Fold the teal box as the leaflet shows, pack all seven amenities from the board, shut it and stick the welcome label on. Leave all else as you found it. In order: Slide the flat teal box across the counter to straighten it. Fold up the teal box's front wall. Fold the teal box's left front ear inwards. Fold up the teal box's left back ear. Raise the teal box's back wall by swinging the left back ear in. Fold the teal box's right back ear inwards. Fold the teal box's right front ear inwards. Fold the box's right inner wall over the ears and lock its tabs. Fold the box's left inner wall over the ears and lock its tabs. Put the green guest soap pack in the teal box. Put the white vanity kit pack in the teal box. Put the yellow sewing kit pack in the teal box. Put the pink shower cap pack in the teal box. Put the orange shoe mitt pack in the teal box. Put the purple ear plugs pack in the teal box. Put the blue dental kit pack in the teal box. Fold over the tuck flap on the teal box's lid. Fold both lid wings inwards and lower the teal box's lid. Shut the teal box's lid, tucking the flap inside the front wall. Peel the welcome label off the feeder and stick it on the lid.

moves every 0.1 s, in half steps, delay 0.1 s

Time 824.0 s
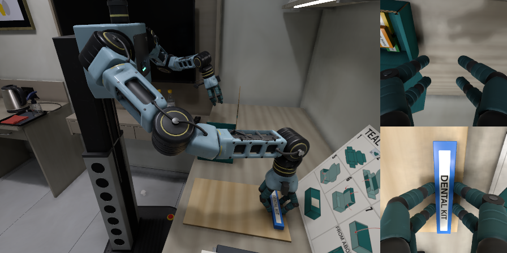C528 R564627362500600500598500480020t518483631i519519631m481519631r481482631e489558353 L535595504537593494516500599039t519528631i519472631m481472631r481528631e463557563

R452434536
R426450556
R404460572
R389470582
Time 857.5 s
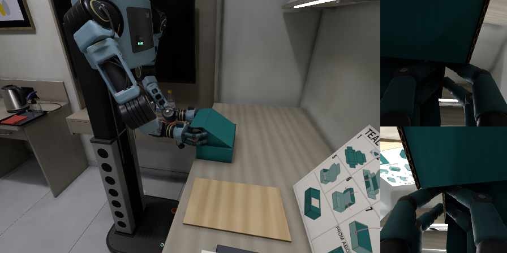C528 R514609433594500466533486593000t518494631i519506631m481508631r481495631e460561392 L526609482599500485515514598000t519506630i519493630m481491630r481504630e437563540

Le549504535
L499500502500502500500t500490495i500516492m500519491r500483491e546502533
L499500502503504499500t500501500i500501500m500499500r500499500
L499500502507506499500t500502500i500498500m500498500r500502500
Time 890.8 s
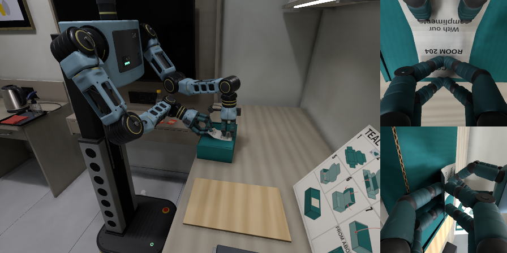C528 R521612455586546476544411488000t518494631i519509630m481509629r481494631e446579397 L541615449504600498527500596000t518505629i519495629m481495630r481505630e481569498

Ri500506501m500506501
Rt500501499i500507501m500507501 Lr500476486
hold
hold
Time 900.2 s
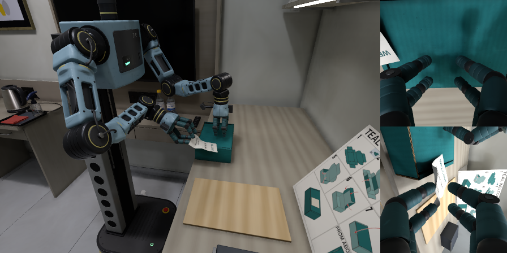C528 R500604427583550477548413486015t519482630i519513630m481514631r481482631e431571368 L532612451504600499527500596033t519525631i519475631m481475631r481525631e476575503

L468514510
L483520507
L494526503
L496528503
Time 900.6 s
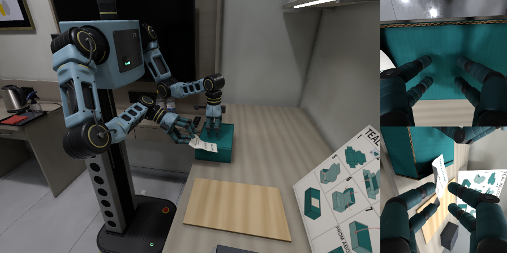C528 R500604427583550477548413486015t519482630i519513630m481514631r481482631e431571367 L526614453503600499527500596033t519525631i519475631m481475631r481525631e471578506

hold
hold
L499510502
L498500504m500499500
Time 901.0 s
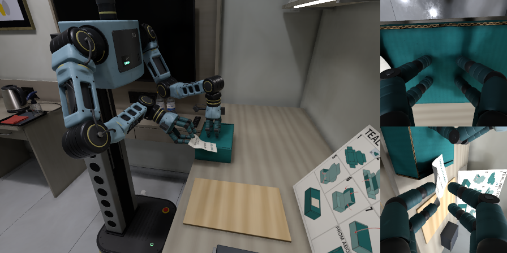C528 R500604427583550477548413486015t519482630i519513630m481514631r481482631e431571368 L525615453504600499527500596033t519525631i519475631m481475631r481525631e471578506

L498490504
L496482503t500501500i500499500
L497482501t500501500
hold
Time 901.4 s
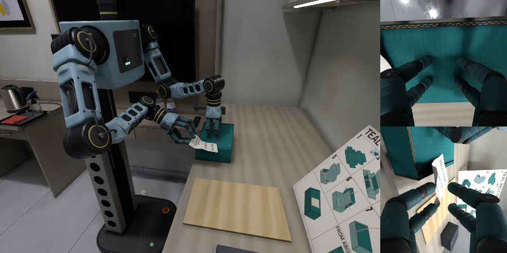C528 R500604427583550477548413486015t519482630i519513630m481514631r481482631e431571368 L526614454503600499527500596033t519525631i519475631m481475631r481525631e471578506

hold
hold
hold
Li500501500
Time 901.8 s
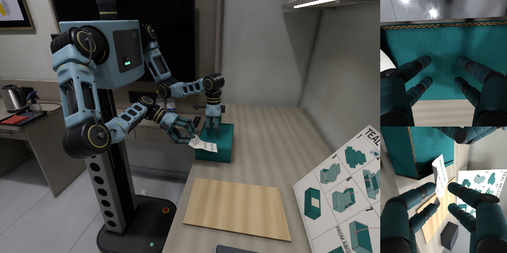C528 R500604427583550477548413486015t519482630i519513630m481514631r481482631e431571368 L525613453503600499527500596035t519525631i519474631m481475631r481525631e471578506

L499494506t500506500i500494500m500494500r500507500
L500474525t500508500i500492500m500492500r500508500
L505452547499500497500i500493500
L508440572497500492500e516506560
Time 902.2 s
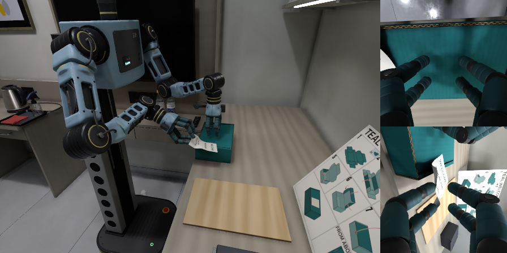C528 R500604427583550477548413486015t519482630i519513630m481514631r481482631e431571368 L526612454503600499527500596042t519530631i519471631m481471631r481529631e471578507

L506444589498500487500t500501500e526504597
L503456603496500482500e511506616
L501466615495500479500
L500472622492500476500
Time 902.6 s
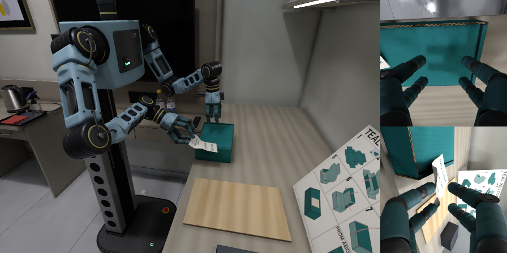C528 R500604427583550477548413486015t519482630i519513630m481514631r481482631e431571367 L527602467510599497527500596049t519533631i519467631m481467631r481532631e474579520

L499474623493500474500
L499474623494500472500
L500476617494500472500
L501482584497500480500
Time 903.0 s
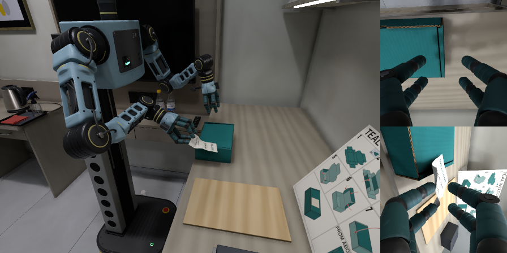C528 R500604427583550477548413486015t519482630i519513630m481514631r481482631e431571367 L528598488524597492527501596049t519533631i519467631m481467631r481533631e466580540

hold
hold
hold
hold
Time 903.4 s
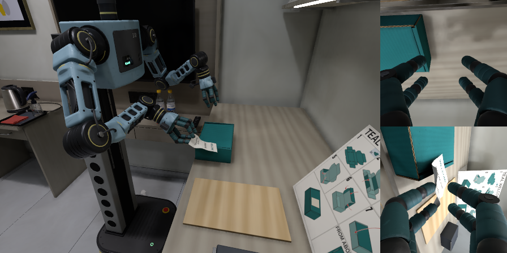C528 R500604427583550477548413486015t519482630i519513630m481514631r481482631e431571367 L528595498533594490527501596049t519533631i519467631m481467631r481533631e461579549

hold
Rt500502500i500497499m500496499r500505499
Rt500506499i500492497m500491497r500510497
Ri500491497m500490497r500510497
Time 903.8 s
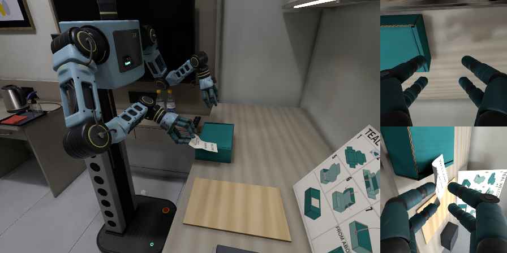C528 R500604427583550477548413486015t519482630i519513630m481514630r481482630e431571368 L528595498533594491527500596049t519533631i519467631m481467631r481533631e461579549

Rt500506498i500492497m500492497r500508497
Rt500505498i500494498m500494498r500505499
Rt500505499i500495499m500495498r500504499
Rt500504499i500494498m500492497r500506498
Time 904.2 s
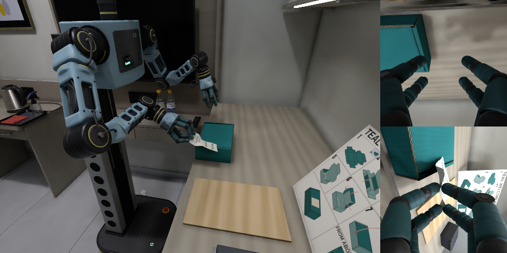C528 R500604427583550477548413486000t519489629i519504627m481506628r481491628e431571368 L528595498533594491527500596049t519533631i519467631m481467631r481533631e461579549

Rt500505498i500492496m500490495r500509496
Ri500492496
Ri500493497
Rr500508497
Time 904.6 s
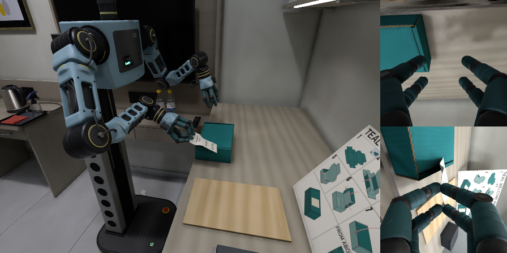C528 R500604427583550477548413486000t519490629i519503627m481505628r481491628e431571368 L528595498533594491527500596049t519533631i519467631m481467631r481533631e461579549

Rm500491496
hold
hold
hold
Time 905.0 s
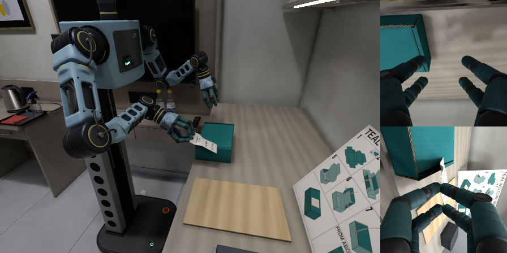C528 R500604427583550477548413486000t519490629i519502627m481504628r481492628e431571368 L528595498533594491527500596049t519533631i519467631m481467631r481533631e461579549

Ri500493496
R498500499
Rr501507497
Rr501507497
Rr501507497
Rr501507497
Rr501507497
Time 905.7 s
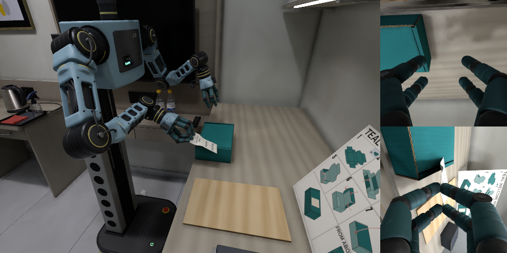C528 R500604427583550477548413486000t519490629i519502627m481504628r481492628e431571367 L528595498533594491527500596049t519533631i519467631m481467631r481533631e461579549

Rr501507497
R500494500499500497500r501507497
R503484499497498489500r501507497
R506476501496496482500r501507497
R508472502494494477500r501507497
R509472500494494477500r501507497
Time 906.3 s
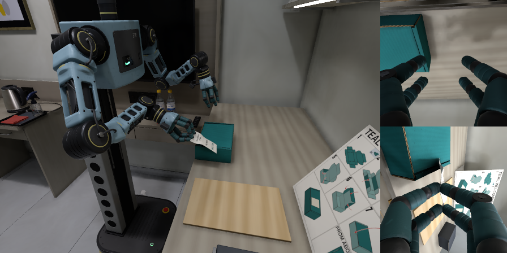C528 R501602427586546477544411488000t519490629i519502627m481504628r481492628e431571367 L528595498533594491527500596049t519533631i519467631m481467631r481533631e461579549

R509472500494494477500r501507497
R506476501494496481500r501507498
R504484502498498487500r501507498
Rm501491495r501507497
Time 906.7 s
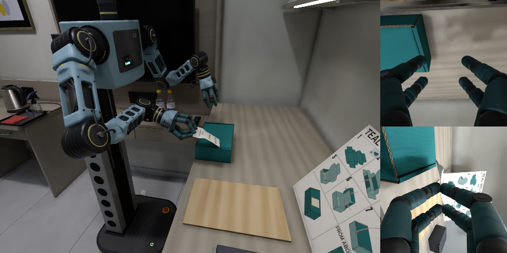C528 R503597427592534478533406492000t519490629i519502627m481504628r481491629e431570366 L528595498533594491527500596049t519533631i519467631m481467631r481533631e461579549

Rr501507497
Rt499504499i501493496m501491495r501506497
Rm501491495r501506497
R501500503m501491495r501506497 L499500497t500495500i500505500m500505500r500495500
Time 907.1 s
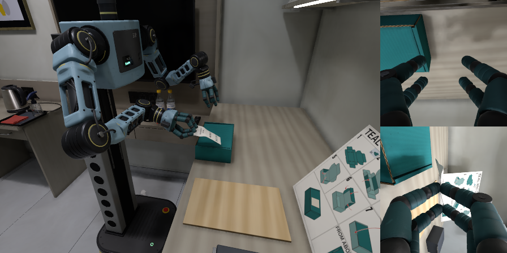C528 R503597427593531478530405493000t519490629i519502627m481504628r481492629e431570366 L528595498533594491527500596049t519533631i519467631m481467631r481533631e461579549

R511502522i501493496m501491495r501506497 L509502482500498500500
R526506545t500505498m501491495r501506497 L522506462t500495500r500495500
R535508563m501491495r501506497 L532508447501496503500t500495500i500505500m500505500r500495500
R540510570i501491495m501490495r501508497e543528565 L535508442501496503500t500495500i500505500m500505500r500495500e542504441
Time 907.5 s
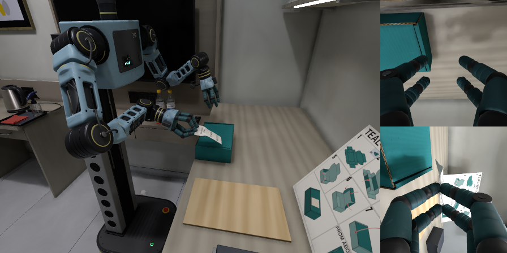C528 R505597430593531478530405493000t518489629i519502627m481504628r481491629e433572369 L530596496532594491527500596041t519529631i519471631m481471631r481529631e463579547

R540510570t500507497i501489493m501488493r501510496 L534508439501496503500t500495500i500505500m500505500r500495500
R538510570t500508497i501487492m501486492r501512495 L533508441499496502500t500495500i500505500m500505500r500495500
R536508569t500509496i501487491m501485491r501513494 L534506439499496502500t500495500i500505500m500505500r500495500
R535508568m501485491r501513494 L531506444499496502500t500495500i500505500m500505500r500495500
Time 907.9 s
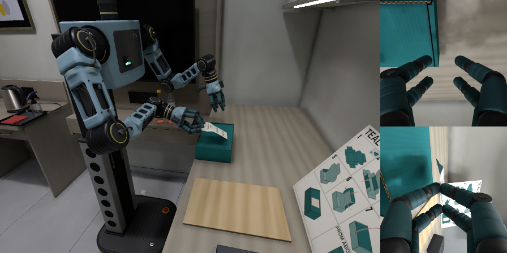C528 R512599442592531478530405493000t519490629i519501627m481504628r481492629e440576381 L536598486531595493524500597030t519523631i519477631m481476631r481523631e470580537

R524506549m501485491r501513494 L521504459t500495500i500505500m500505500r500495500
Ri501487492m501485491r501513494 Lt500495500i500504500m500505500r500495500
Ri501487492m501485491r501513494 Lt500495500i500504500m500504500r500495500
Rt499504499i501493497m501492496r501506498 Lt500495500i500504500m500505500r500495500
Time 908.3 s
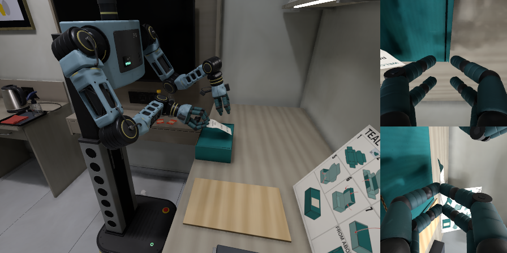C528 R518600451592531478530405493000t519490629i519501626m481504627r481492629e443578390 L541599478530595493523500597018t519516631i519482631m481482631r481518631e475579531

Rm501492496r501506498 Lt500495500i500504500m500504500r500495500
R498498499i501493496m501492495r501506497 Lt500495500i500504500m500504500r500495500
Rt500505498i501493496m501492495r501506497 Lt500495500i500504500m500504500r500495500
Lt500495500i500504500m500504500r500495500
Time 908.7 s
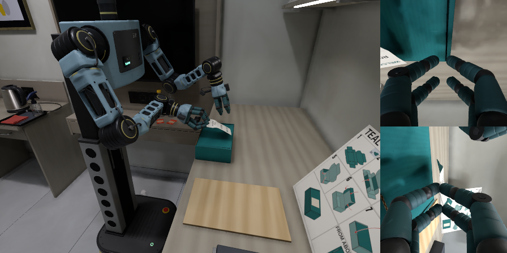C528 R517600451593531478530405493000t518489629i519501627m481504628r481491629e443578390 L540599478530595493523500597008t519510631i519486631m481487631r481512631e475579531

L498498499t500495500i500504500m500504500r500495500
R496510500 Li500504500m500505500r500495500
R492524503 Li500504500
R489534503 L498500490501500503500i500500501m500505500
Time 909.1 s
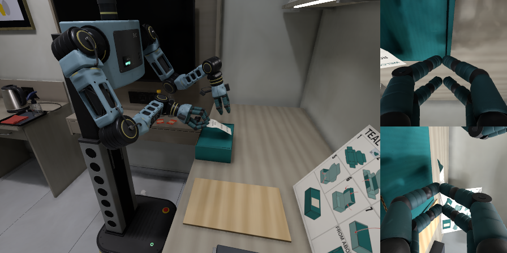C528 R517601451593531478530405493000t519489629i519501627m481504627r481491629e443578390 L541599478530595493523500597000t519505631i519490631m481491631r481506631e475579531

R489534503501500503500e498502504 L498504478502500505500t500496498i500505498m500504498r500495498
R490528502501500507500 L498506461502500513500t500491496i500513494m500512494r500487494
R493522501502500510500 L498510443505500516500t500487493i500520490m500518490r500480489
R494518499503500511500 L498512431505500521500t500495497i500509496m500508496r500491495
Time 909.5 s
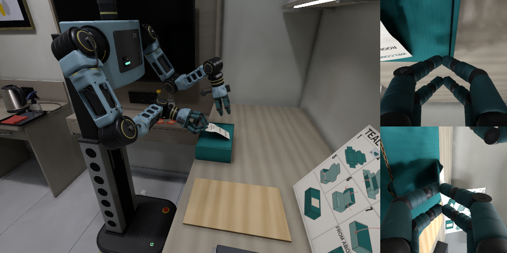C528 R516606451592532478532405493000t519489629i519501627m481504627r481491629e443579391 L541600475527596494522500597000t519504631i519492631m481493631r481505631e476578528

R494518499502500513500 L496514426505500521500t500498499i500505498m500504498r500495498
R494516499502500513500 L492518426503500520500i500504498m500503498r500496498
R495516502502500513500i501492495m501492496r501506498 L489522426503500520500t500498499r500496498
R496512503502500513500 L489526431502500517500i500504498
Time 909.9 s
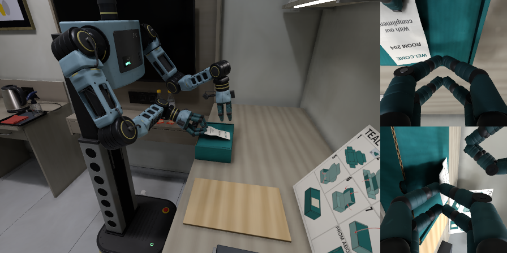C528 R515610451590539479538408491000t519489629i519501627m481504627r481491629e442579391 L540602463515599497522500598000t519504631i519492631m481493631r481505631e482574516

R497512501503500511500 L489530438502500514500
L492536451i500504498
L492542464500500504500t500498499r500496498
L493542478
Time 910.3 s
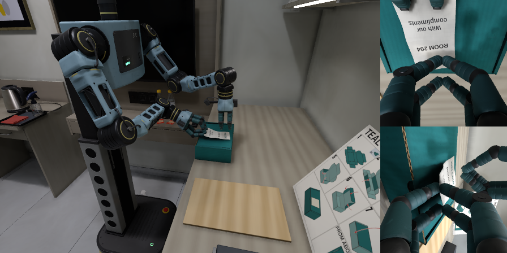C528 R515612451587545479544411490000t519489629i519501627m481504627r481491629e442579391 L538608452505600499522500598000t519504631i519491631m481492631r481505631e484571507

L494538490
R499500502 L497534496m500503498
L498530499
Rt500506497i501491494m501491495r501509496 L497524501i500504498m500505498
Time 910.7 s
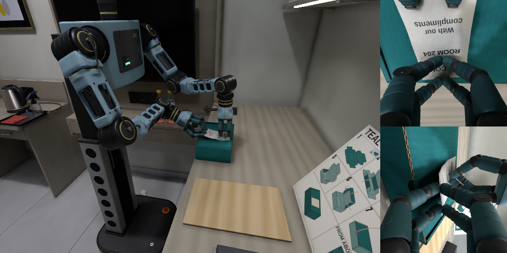C528 R515612451587545479544411490000t519489629i519501627m481503627r481491629e442579391 L538614449505600499522500598000t519504631i519492630m481492630r481505631e483571505

Rt500508496i501488492m501489494r501511494 Lt500491496i500513494m500514494r500486493
Rt500510495i501486491m501488493r501514493 Lt500486493i500521489m500522488r500479487
Ri501486491m501488493r501514493 Lt500485492i500522488m500522487r500478486
Ri501486491m501488493r501514494 Lt500486493m500522488r500478487
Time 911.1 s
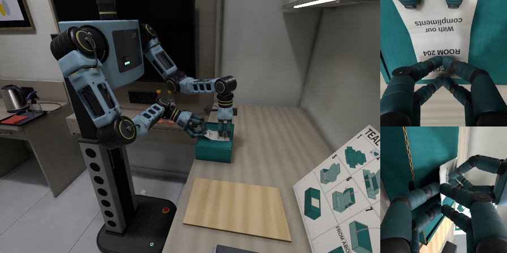C528 R515612451587545479544411490000t519489629i519501626m481503627r481491629e442579391 L538615449504600499522500598000t519503629i519492629m481493630r481504630e483570504

Ri501486491m501488493r501513494 L499522502t500486493i500522489r500478487
Rt500499500i500508503m500507502r500499500
Rt500500501i500507502m500506501r500499500
Rt500501500i500508503
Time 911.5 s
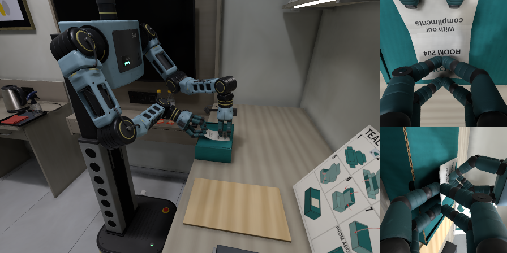C528 R515612451587545479544411490000t519490629i519502627m481503627r481491629e442579391 L538615449504600498522501598000t519503629i519493629m481494630r481504630e483570504

Rt500501500i500507502m500506501r500501500
Ri500507501m500506501
Ri500506501m500507501
Ri500506501m500507501
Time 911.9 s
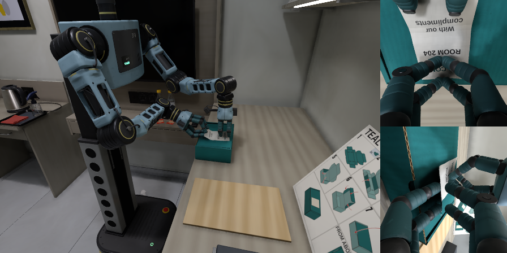C528 R515612451587545479544411490005t519489630i519511629m481511628r481490630e442579391 L538615449504600498522501598000t519503629i519493629m481494630r481504630e483570504

hold
hold
hold
R496500500
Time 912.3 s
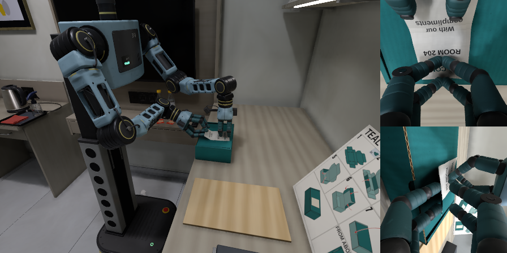C528 R515612452587545479544411490010t519489629i519516630m481517629r481490630e442579391 L538615449504600498522501598000t519503629i519493629m481494630r481504630e483570504

R493500501i500506501m500507501
R489500503
R487498502i500506500m500507500
Ri500506500m500506500
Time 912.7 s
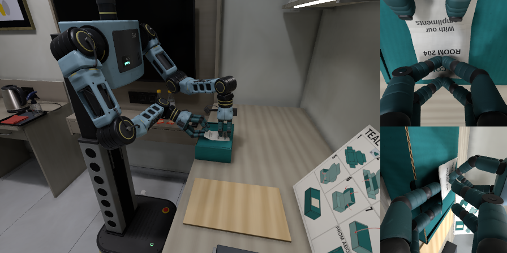C528 R514612452587545479544411490015t519489630i519520631m481521630r481490630e441580391 L538615449504600498522501598000t519503629i519493629m481494630r481504630e483570504

Ri500506500
R492498503i500506500m500503500
Ri500504500
hold
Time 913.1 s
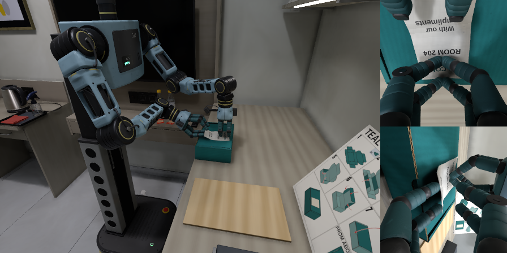C528 R514612452587545479544411490022t519487630i519526631m481527630r481491630e441580391 L538615449504600498522501598000t519503629i519493629m481494630r481504630e483570505

hold
R498500499m500501501
R496500500
R493500501
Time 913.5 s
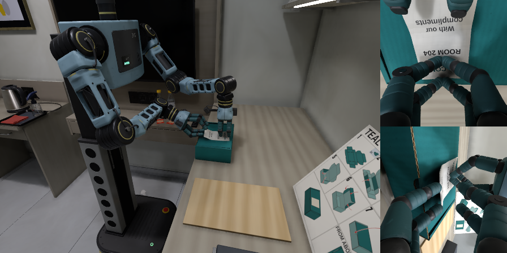C528 R513612452587545480544411490022t519490629i519528631m481528630r481491629e441580391 L538615449504600498522501598000t519503629i519493629m481494630r481504630e483570504

R492502503499500502500
hold
hold
hold
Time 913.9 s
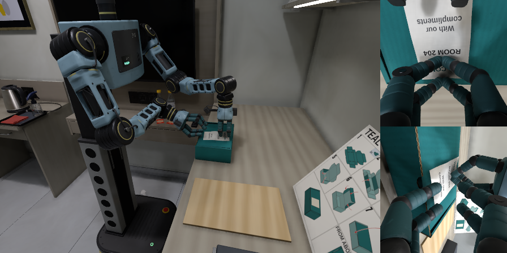C528 R511612452587545479544411490022t519490629i519528631m481528631r481491629e440580392 L537615449504600498522501598000t519503629i519493629m481494630r481504630e483570504

hold
hold
hold
R505502498
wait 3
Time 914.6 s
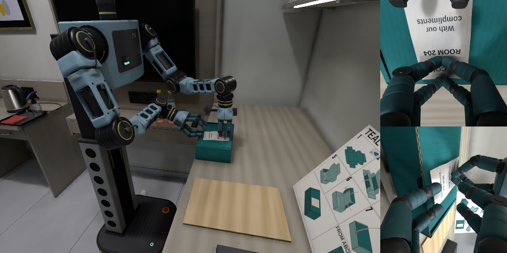C528 R511612452587545479544411490022t519490629i519528631m481528631r481491629e440580392 L538615449504600498522501598000t519503629i519493629m481494630r481504630e483570504

R503500499
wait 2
R485496499t500481502i500501500m500501500r500479502 L499520502t500483492i500526486m500526485r500474484
R470490493t500477502i500505500m500505500r500476502 Lt500480488i500531480m500531479r500469478
R461484471501500503500 L499514502t500479487i500532479m500532478r500468477
R460482443t500488500r500487500e479486437 L499506502
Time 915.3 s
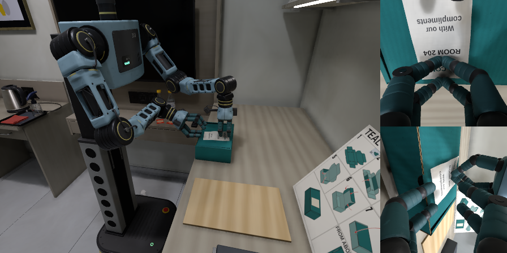C528 R510611452587545479544411490035t519478631i519529631m481529631r481479631e439580391 L537615449504600498522501598000t519503629i519493629m481494630r481504630e483570504

R463482415502500505500t499490500r500490500 L499500502
R468478402502500505500t500497500r500496500 L499492502
R470476398r500499500 L499484502
R468476402500500504500t500502500r500501500 L494478503
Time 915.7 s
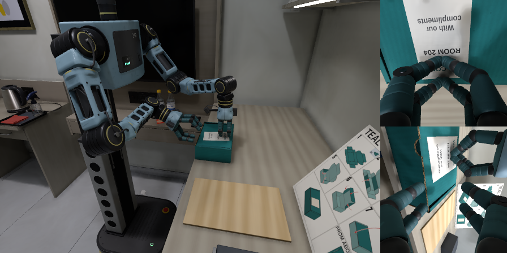C528 R504608440585548481547412489051t519465631i519533631m481533631r481466631e435577378 L538615449504600498522500598000t519502629i519493630m481494630r481504630e483571505

R473482423 L479480505
R480486444t500501500 L464486508
R488494471 L450492514501500503500
L439498518
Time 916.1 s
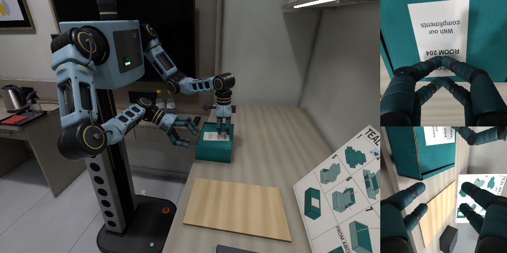C528 R499605426585550481549413489050t519467631i519533631m481533631r481467631e428570365 L535611449505600499522500598000t519502629i519493630m481494630r481504630e482572506

R498500499 L439502518t500482489i500529481m500528481r500472480
L442508515501500503500t500488493i500520488m500520488r500480487
L460516511t500495497i500511495m500510494r500489494
L477524506t500501500i500501499m500501499r500499499
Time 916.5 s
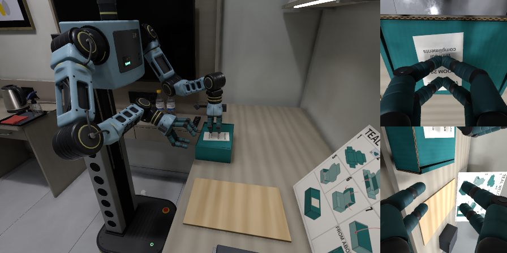C528 R498604424584550481549413489050t519467631i519533631m481533631r481467631e427569364 L526611452504600499522500598000t519503629i519493630m481494630r481504630e476577510

L492530503m500501499e487506500
L496530503i500501499m500501499r500499499
L497522501t500499500
L496516503t500496498i500506497m500506497r500494497
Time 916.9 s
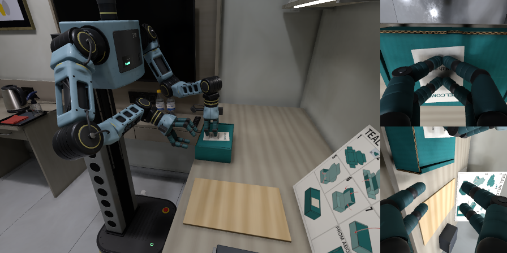C528 R498604424585550481549413489050t519467631i519533631m481533631r481467631e427569364 L523615452503600499522500598000t519505630i519492630m481492630r481505630e474578510

L497508501t500495498i500508497m500509496r500492496
L497498501t500494498i500510496m500510496r500490496
L497488501t500493498i500511496m500511496r500489496
L499480502t500492497i500512495m500513495r500488495
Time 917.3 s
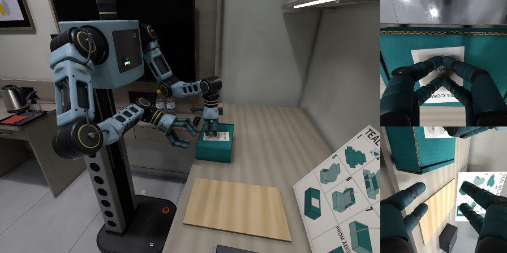C528 R498605425584550481549413489050t519467631i519533631m481533631r481467631e427569364 L523615452503600499522500598000t519504629i519492629m481493629r481504629e474578510

R497498501 L497480501t500491496i500514494m500514494r500486493
Lt500490496i500515493m500515493r500485492
Lt500490495i500517492m500516492r500484491
Lt500488494i500518491m500518491r500482490
